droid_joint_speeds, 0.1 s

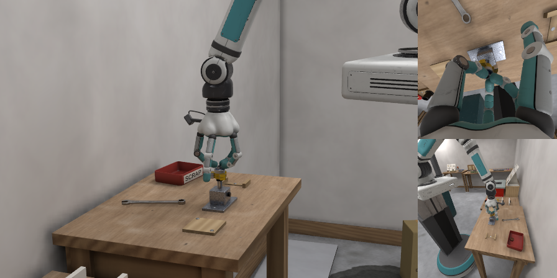R joints -26 47 108 1 25 168, 501 214 102, 0 0 -100, -79 -61 0, 9, tips 0 -11 131, 89 -29 145, 9 8 132, -5 14 133, -89 -29 145. Torso joints 876. Base. Camera -381 1311 498, 62 -75 -22, -77 -64 -2

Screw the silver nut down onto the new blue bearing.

[0.00, -0.15, 0.06, -0.01, 0.09, -0.12, 0.95, 0.000, -0.030, 0.020, 0.000, 0.000, 0.000, 0.030, 0.010, 0.010, 0.010, 0.050, 0.020, 0.000, 0.000, 0.000, 0.000, 0.000, 0.000, 0.00]
